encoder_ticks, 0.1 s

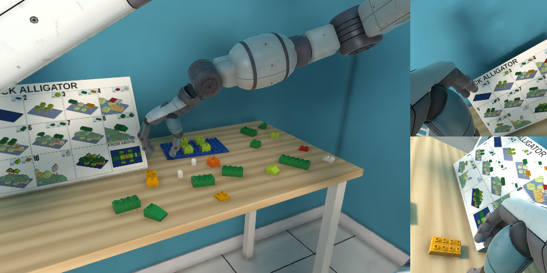R joints 70 26 -94 92 41 -40 34, 636 114 818, 3 3 -100, 65 76 5, 48, tips 21 24 153, 30 92 154, 6 92 154. L joints 33 53 -3 112 50 -89 20, 637 451 1133, 0 0 -100, -100 0 0, 119, tips 21 14 152, 30 -130 154, 6 -130 154. Torso joints 561. Base. Camera -151 461 1199, 78 -50 -37, -53 -85 1
2846,2339,980,3099,2519,1590,2432,48,21,24,153,30,92,154,6,92,154,2422,2654,2010,3325,2619,1040,2271,119,21,14,152,30,-130,154,6,-130,154,561,0,0,2048

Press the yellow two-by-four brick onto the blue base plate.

2890,2317,921,3078,2625,1658,2314,49,21,23,153,30,92,154,6,92,154,2423,2654,2011,3325,2619,1040,2271,119,21,14,152,30,-130,154,6,-130,154,561,0,0,2048
